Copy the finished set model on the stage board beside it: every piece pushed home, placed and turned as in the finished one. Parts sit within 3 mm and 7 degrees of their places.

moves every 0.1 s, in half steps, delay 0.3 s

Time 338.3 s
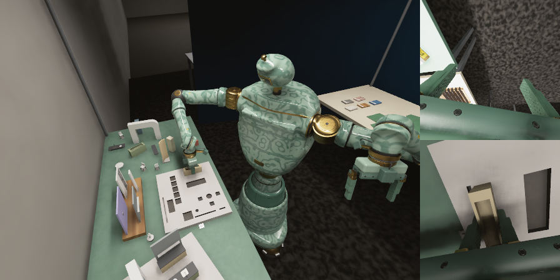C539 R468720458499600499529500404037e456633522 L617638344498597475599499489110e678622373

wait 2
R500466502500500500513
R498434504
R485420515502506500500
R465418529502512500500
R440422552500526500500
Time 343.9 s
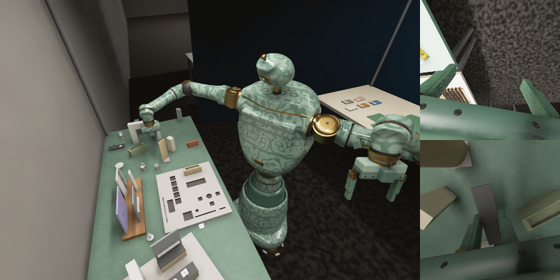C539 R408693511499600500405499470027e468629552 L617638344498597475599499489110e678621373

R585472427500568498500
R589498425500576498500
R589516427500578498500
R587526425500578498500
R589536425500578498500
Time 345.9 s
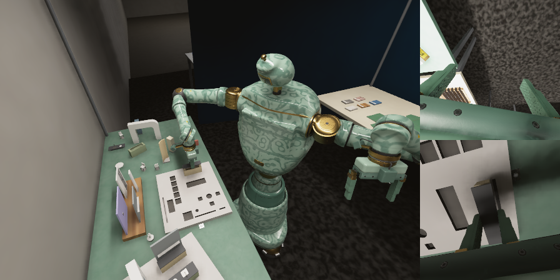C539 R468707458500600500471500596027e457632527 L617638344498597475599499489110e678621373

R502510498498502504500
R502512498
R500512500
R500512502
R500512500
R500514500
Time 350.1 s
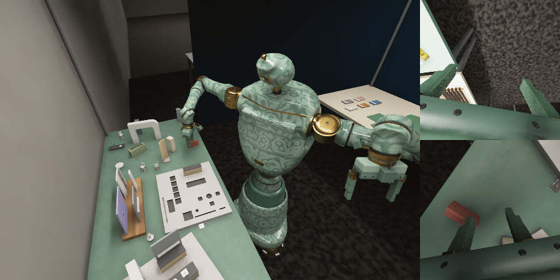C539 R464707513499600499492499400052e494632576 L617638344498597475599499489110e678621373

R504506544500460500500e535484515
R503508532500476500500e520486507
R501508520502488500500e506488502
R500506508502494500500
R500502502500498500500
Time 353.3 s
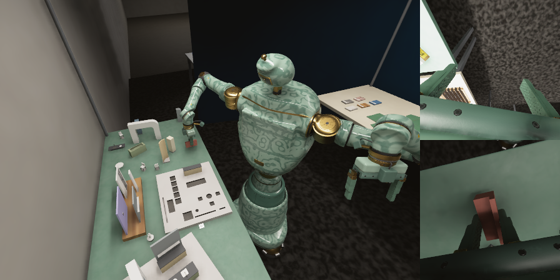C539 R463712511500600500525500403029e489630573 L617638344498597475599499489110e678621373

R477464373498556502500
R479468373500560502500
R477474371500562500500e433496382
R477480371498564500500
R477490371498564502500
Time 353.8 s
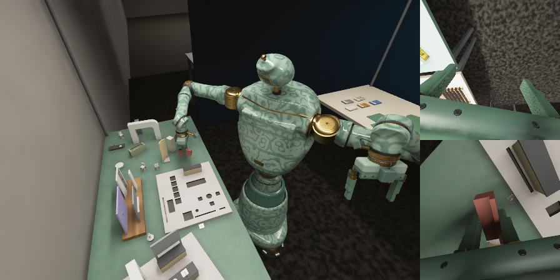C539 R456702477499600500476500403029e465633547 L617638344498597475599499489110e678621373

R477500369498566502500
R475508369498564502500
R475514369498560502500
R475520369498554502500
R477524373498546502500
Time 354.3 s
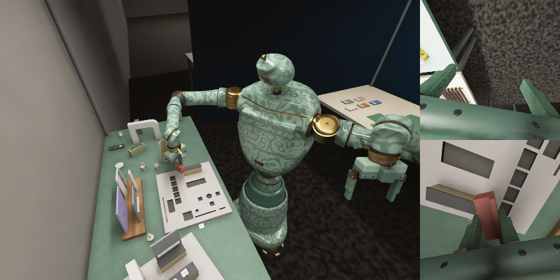C539 R450700442500600501426500433029e455634513 L617638344498597475599499489110e678621373

R477528381498538502500
R478534393498530502500
R483540427498518504500
R490544460498508504500
R494536488
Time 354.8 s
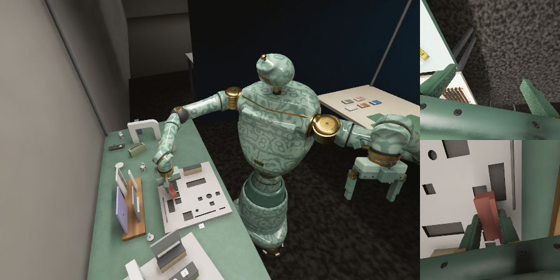C539 R444706409501600501405501468029e461640478 L617638343498597475599499489110e678621373

R494526500
R496512502498500500500
hold
hold
hold
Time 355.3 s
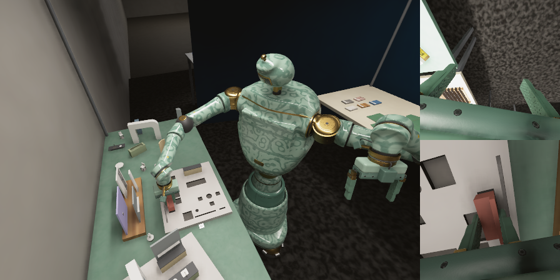C539 R443714403499600499404499471029e465645471 L617638343498597475599499489110e678621373

R500500502
hold
R500504500
R500508500
R502510500
R500510502
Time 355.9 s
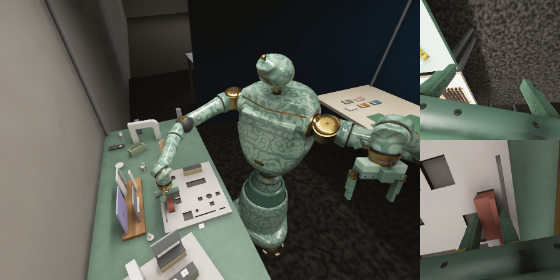C539 R443715403499600499404499471029e465645471 L617638343498597475599499489110e678621373

R500512502
R500514500
R500516502
R500510502
R500506502
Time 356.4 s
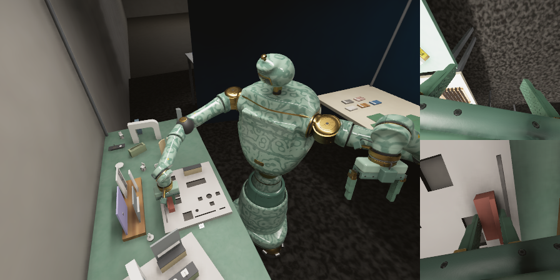C539 R443718403499600499404499471029e466647470 L617638343498597475599499489110e678621373

hold
hold
R500506502500500500512
hold
hold
R500498500
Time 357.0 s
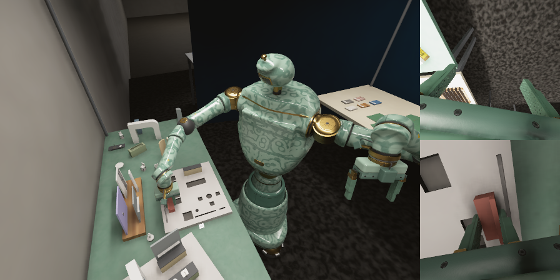C539 R443719403499600499404499471041e466648470 L617638344498597475599499489110e678621373

hold
hold
hold
R500470500500500500511
R500440504
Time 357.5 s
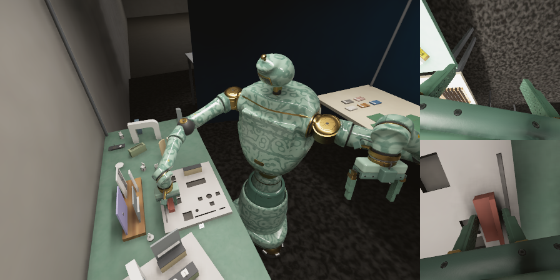C539 R443720403499600499404499471041e466648470 L617638343498597475599499489110e678621373

R499428524500502500500
R500434548500506500500
R497442580500510500500
R496450608502516498500
R495458624502520498500
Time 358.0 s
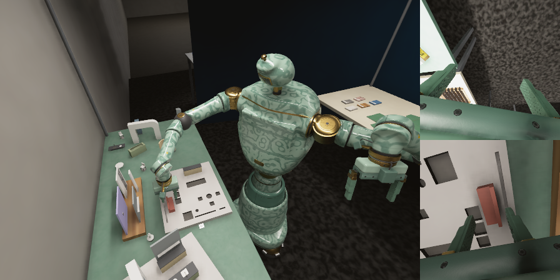C539 R443707408499600499404499473052e461641478 L617638343498597475599499489110e678621373

R495460630502522498500
R497462628502526498500
R497464626502528498500
R495464628502530498500
R495462630502532500500
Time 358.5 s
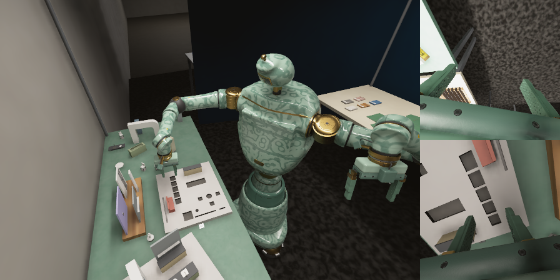C539 R442695440499600499400499492052e454634511 L617638344498597475599499489110e678621373

R497462628502534500500
R497464628502536498500
R495468628502536498500
R495472630502536500500
R495482632502538500500
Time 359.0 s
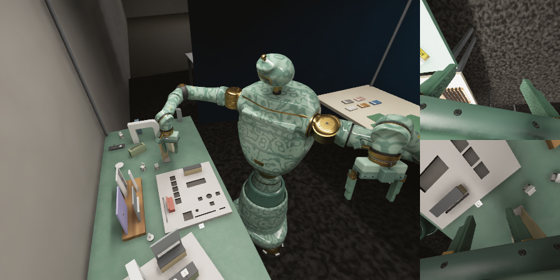C539 R441685473499600499402499521052e463630543 L617638344498597475599499489110e678621373

R495490634500540498500
R495500634500542498500
R495508634502542500500
R495510634502540500500e578504557
R495510634502540500500e574506547
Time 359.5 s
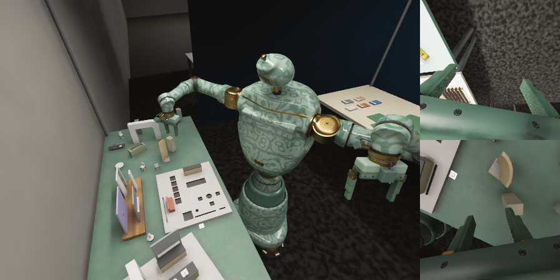C539 R440681508499600499416500554052e482630568 L617638344498597475599499489110e678621373

R495512632502538500500e567504537
R495512634502538500500e561502530
R495512634502536500500e555500524
R495512634502534500500e547500518
R495512632500532500500e535500513
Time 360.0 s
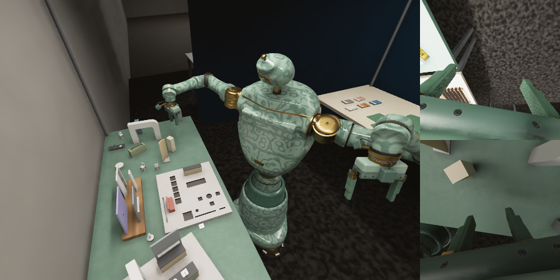C539 R439685543499600499440500580052e501632580 L617638344498597475599499489110e678621373

R495512634500530500500e526500509
R495512632502528500500e512500504
R493512632502526502500e500500500
R495512622502520502500e492500498
R496510612502516500500e480502495
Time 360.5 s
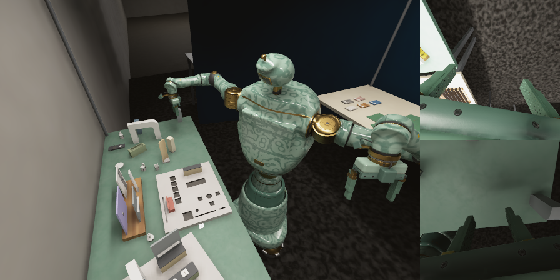C539 R438688579500600499466501594052e510632583 L617638344498597475599499489110e678621373

R495510590504512500500
R496510564504508502500
R495508538502504502500
R497508520
R498504510
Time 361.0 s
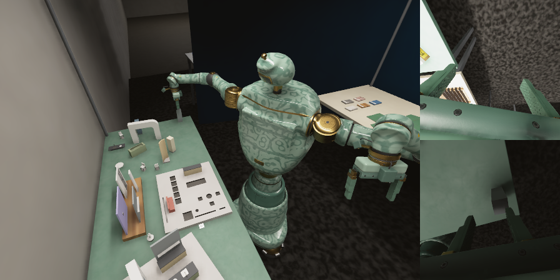C539 R437692606499600499480501598052e506632582 L617638344498597475599499489110e679621373

hold
hold
R500500498
hold
R500504500
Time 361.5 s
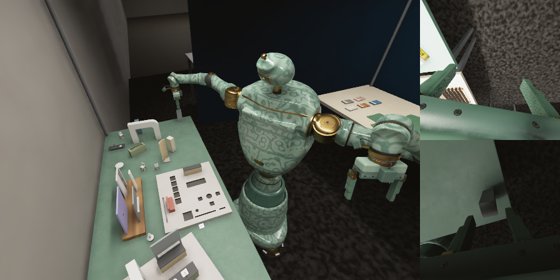C539 R437692608499600500480500598052e504633581 L617638344498597475599499489110e679621373

R500530500
R500556498
R500566498
R500560500
R502542502e496530496
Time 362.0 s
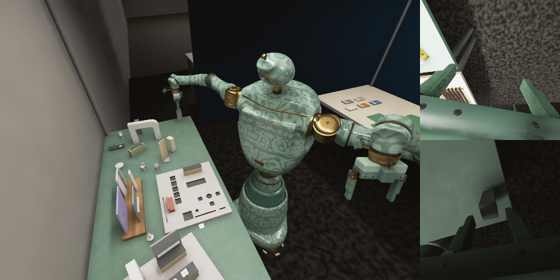C539 R437701607499600500480500598052e504635581 L617638344498597475599499489110e679621373

R502524500e500520498
R502510500
R500502500
hold
R500500500500500500460
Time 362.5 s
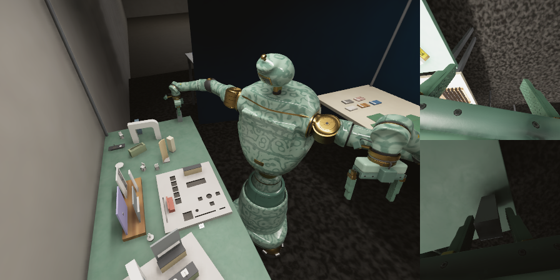C539 R437709607499600500480500598052e503641580 L617638344498597475599499489110e678621373

R500500500500500500460
R500498500500500500460
R500498500500500500471
hold
hold
hold
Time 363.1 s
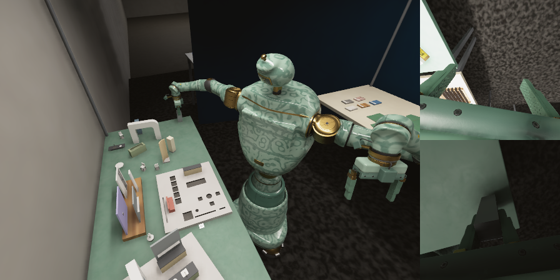C539 R437709607499600500480500598029e503641580 L617638344498597475599499489110e678621373

hold
R502484494
R503468484500502500500
R504456458500506500500
R505452428500510500500
R506452400500514498500e530486511
R510456384498518498500e522494507
R509456376498520498500e510496504
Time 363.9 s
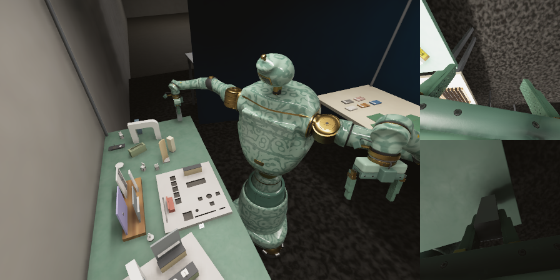C539 R437701599499600501484499599029e508637582 L617638344498597475599499489110e678621373

R509458374498524498500
R507458374498526500500
R507458372498530500500
R509458372498532498500e463504487
R509458374498532498500e449508480
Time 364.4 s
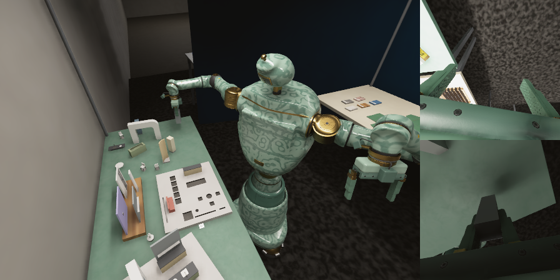C539 R439689567499600501504499600029e510635583 L617638344498597475599499489110e678621373

R509458374498534500500e443504476
R507458374498534500500e433500469
R507460370498536500500e424498459
R509468370498538498500
R509486370500538498500
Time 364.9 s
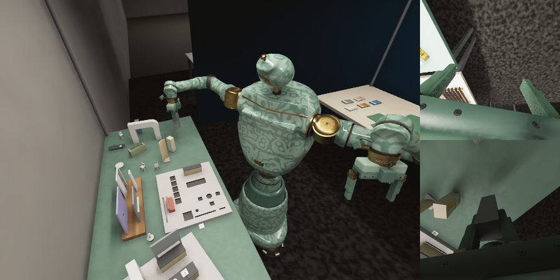C539 R441678533499600500534500594029e497636578 L617638344498597475599499489110e678621373

R509502370500538500500
R509514370498538500500
R509522370498538500500
R509526370498536500500
R509526370498534500500
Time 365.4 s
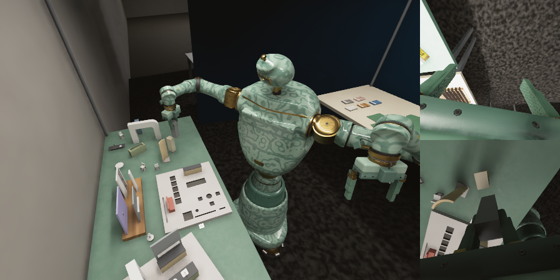C539 R443675502499600501562500579029e476632562 L617638344498597475599499489110e678621373

R509526372498534500500e444478396
R509526370498532502500e452482388
R509526370496530502500e462490383
R509528370496528500500
R509526368498526500500
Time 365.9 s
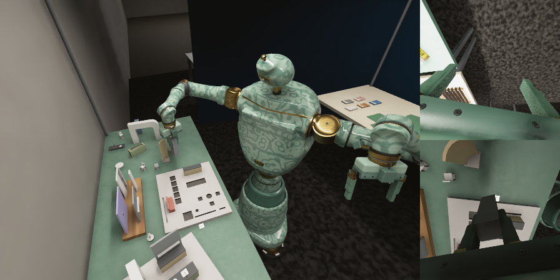C539 R446683464500600501585500552029e459625534 L617638344498597475599499489110e678621373

R507530370498522502500
R507534378498518502500
R508540394498514500500
R505544430498508500500
R501546464498504502500
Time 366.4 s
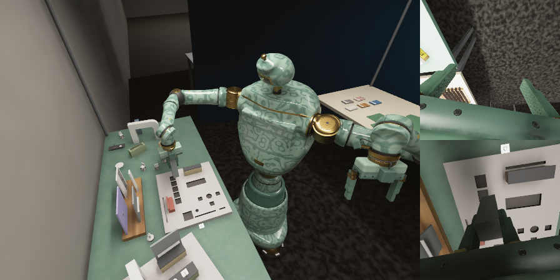C539 R447690433500600501594500534029e455628501 L617638343498597475599499489110e678621373

R500536488
R500520498
R500508500498500500500
hold
hold
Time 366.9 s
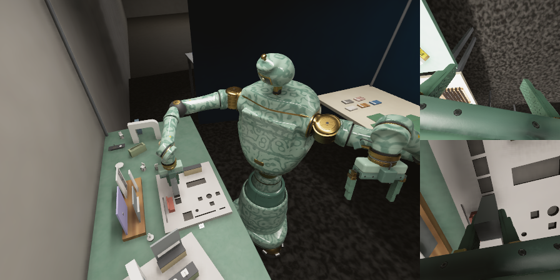C539 R448701420499600500596501529029e456634491 L617638344498597475599499489110e678621373

R500504500
R500508498
R500510498
R500512500
R500512502
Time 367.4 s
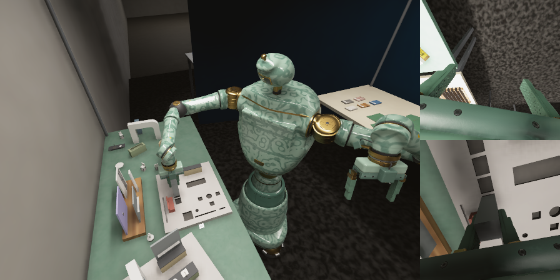C539 R448702420499600499596501529029e457635491 L617638344498597475599499489110e678621373

R500512500
R500512500
R500510500
R500506500
hold
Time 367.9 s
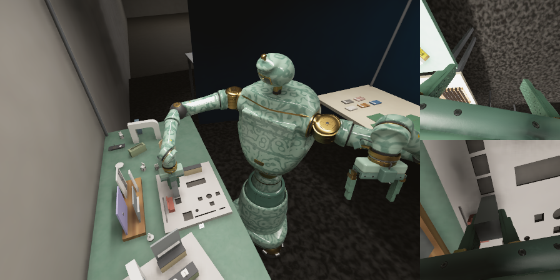C539 R448705420499600500596501529029e457637490 L617638344498597475599499489110e678621373

R500506500500500500500
hold
R500506502500500500512
hold
hold
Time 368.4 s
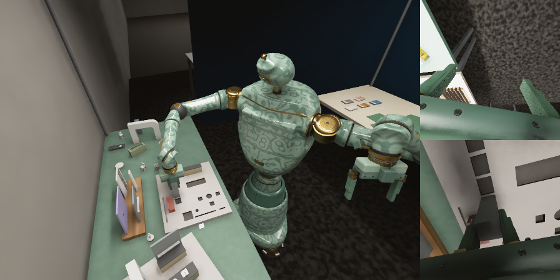C539 R448706420499600500596501529029e457637490 L617638344498597475599499489110e678621373

hold
hold
hold
hold
R500474500
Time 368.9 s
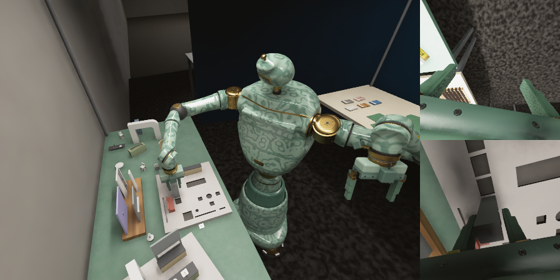C539 R448707420499600500596501529041e457637490 L617638344498597475599499489110e678621373

R500450502
R500432502
R500430502
R502440500
R502458500
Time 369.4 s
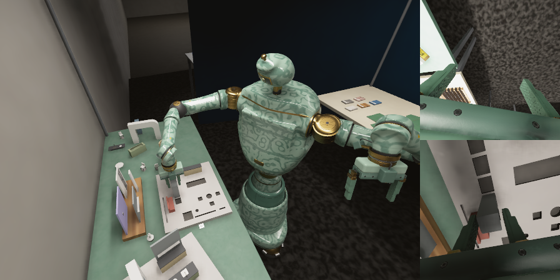C539 R448698420499600500596501528041e456633491 L617638344498597475599499489110e678621373

R500482502
R500500502
R500506502
hold
R500500500
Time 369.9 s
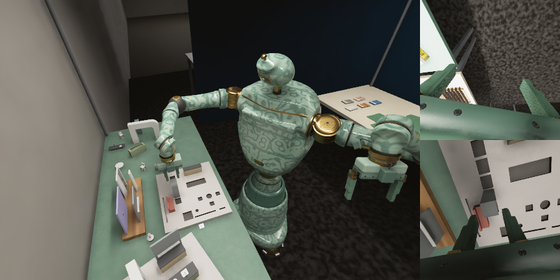C539 R448689420499600500596501529041e456628492 L617638344498597475599499489110e678621373

hold
B500500501
B501495508
B502486521
B504477535
B506468548
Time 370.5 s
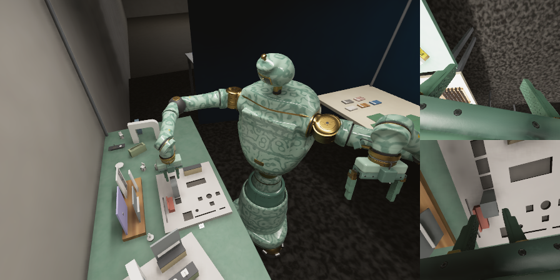C539 R448689418499600500595501530041e455628491 L618638345498597475600499490110e679621374

B508461559
B509457567
B510453572
B510452574
B510453572
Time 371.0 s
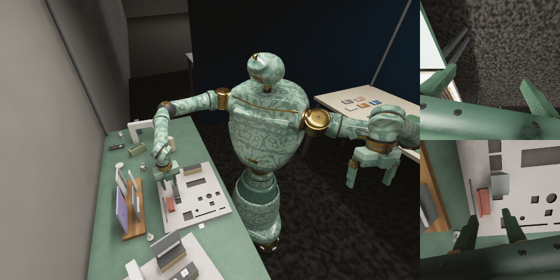C539 R446689403499600500588501547041e440628475 L626638361503597475600499508110e681621402

B509456568
B508461559
B506469548
B504477535
B502487520
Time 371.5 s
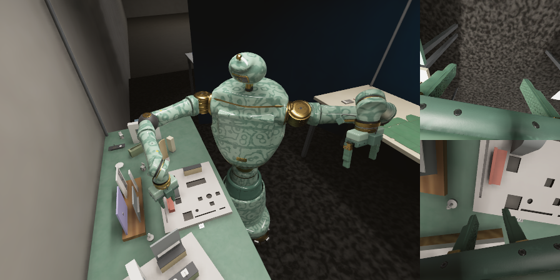C539 R448690381499600500574501567041e424628449 L633638386509597476594499533110e676621439

hold
hold
hold
hold
hold
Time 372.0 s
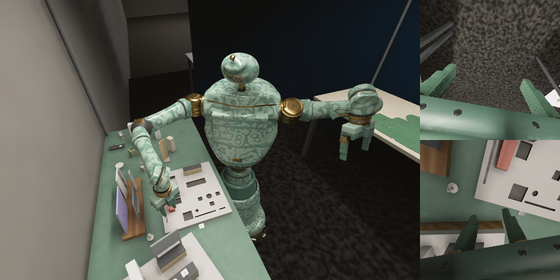C539 R450689375499600500569501572041e421628441 L634638393511597477592499540110e673621449

hold
hold
R474490507500504500495
R444478514500508500500
R415468523500516500500
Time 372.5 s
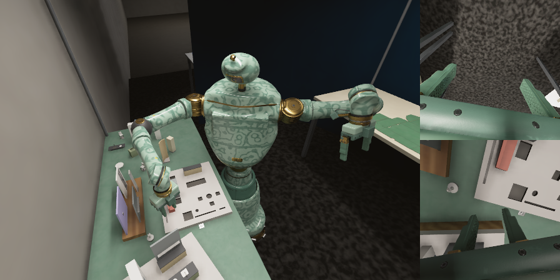C539 R450689375499600500569501572041e421628441 L634638392511597477592499539110e673621449

R399462528500524500500
R389458530500532500500
R389458530500536500500
R385460530500536500500
R387466530500534502500
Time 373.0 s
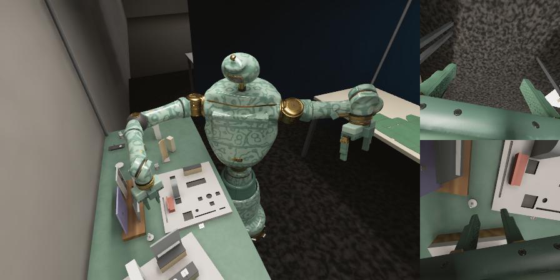C539 R425680382500600499583501556036e413625452 L634638392511597477592499539110e673621449

R393474528500530502500
R405484524500526502500
R425494519502518502500
R446502514500510500500
R468506509500504500500
